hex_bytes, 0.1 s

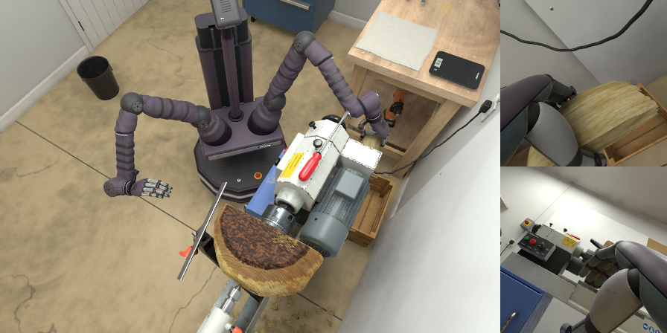R -388 1253 563, 92 34 -20, 33 -94 -10, 74, tips 15 -2 140, 21 86 141, 4 87 140, -13 87 136, -28 90 121. L 520 1317 835, -12 99 7, -87 -14 47, 46, tips 15 -2 141, 21 -69 140, 4 -57 138, -13 -61 135, -27 -71 120. Camera 2053, -3 88 48, 100 3 0

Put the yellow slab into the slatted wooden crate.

80276C8368008008005928008008008008008008008008008008008008008008008027F0895800800800BA1800800800800800800800800800800800800800800800
